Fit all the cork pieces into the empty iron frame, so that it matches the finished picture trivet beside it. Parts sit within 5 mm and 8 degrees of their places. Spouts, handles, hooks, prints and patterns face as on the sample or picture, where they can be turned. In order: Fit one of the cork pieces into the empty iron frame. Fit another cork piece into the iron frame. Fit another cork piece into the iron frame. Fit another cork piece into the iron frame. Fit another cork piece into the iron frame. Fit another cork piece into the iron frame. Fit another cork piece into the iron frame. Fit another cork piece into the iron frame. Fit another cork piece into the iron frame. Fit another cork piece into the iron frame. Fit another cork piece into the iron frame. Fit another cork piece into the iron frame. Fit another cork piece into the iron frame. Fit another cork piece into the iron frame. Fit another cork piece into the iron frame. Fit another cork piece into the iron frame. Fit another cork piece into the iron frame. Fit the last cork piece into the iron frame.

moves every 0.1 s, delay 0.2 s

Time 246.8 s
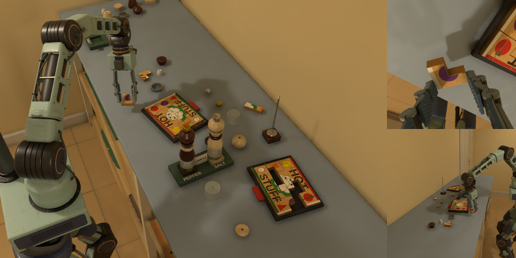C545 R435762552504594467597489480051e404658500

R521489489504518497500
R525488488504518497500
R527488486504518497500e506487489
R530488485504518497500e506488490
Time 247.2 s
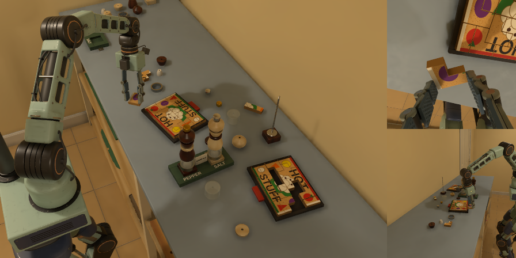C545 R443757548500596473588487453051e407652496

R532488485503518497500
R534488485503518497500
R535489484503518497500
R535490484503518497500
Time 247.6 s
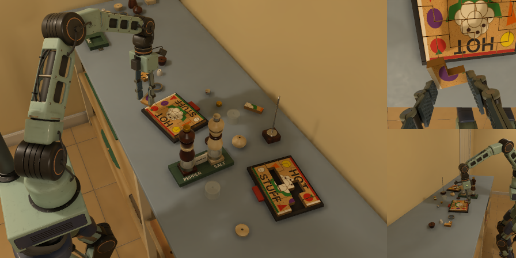C545 R457752541497598479571487431051e411647491

R536492485503518497500
R536493485502519496500
R536493486502519496500
R534494487503518497500
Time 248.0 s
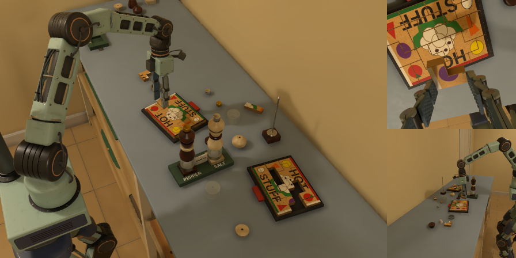C545 R473748534497599484548488413051e417645488

R534495487503518497500
R534496487503518497500
R534497488503518497500
R533498489503518497500
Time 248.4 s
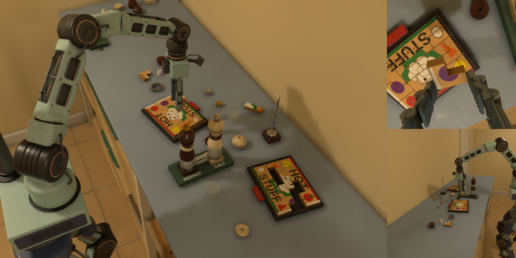C545 R488746528497599489521490403051e423646486

R532498489502519497500
R532499488502519497500
R532499489503518497500
R532499488503518497500
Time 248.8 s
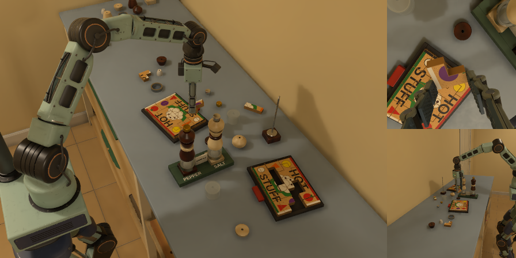C545 R502745523499600493493493400051e430649485

R531500488503519497500
R531500489503519497500
R530501488503518497500e514510500
R529501488503518498500
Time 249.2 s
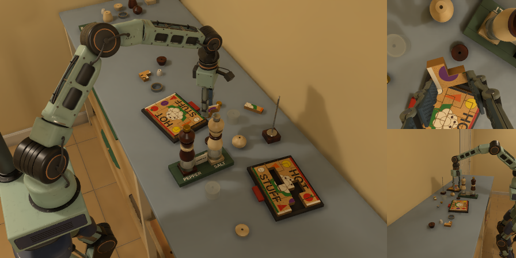C545 R516745518502600498465498406051e437652484

R529501487503518498500
R529501487503518497500
R528502486503519497500
R527502486504519498500
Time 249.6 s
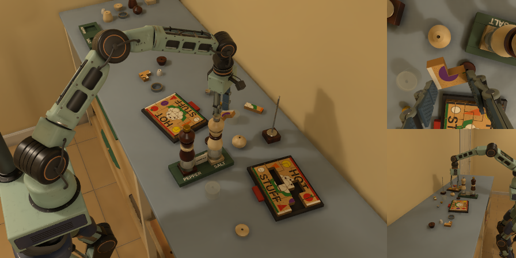C545 R528745512504600501441504419051e444657483

R527502486504518498500
R527503485504518498500
R527503484503519498500
R526503483503519498500
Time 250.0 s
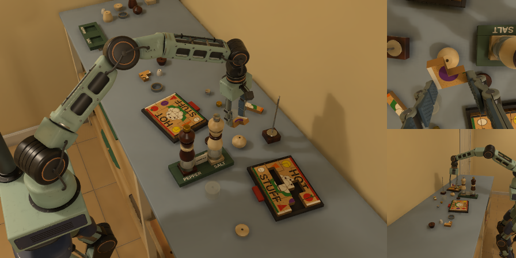C545 R540746506508600505421509439051e450660480

R525503482504518498500
R524503481504518498500
R524503480504519498500
R523503480504519498500
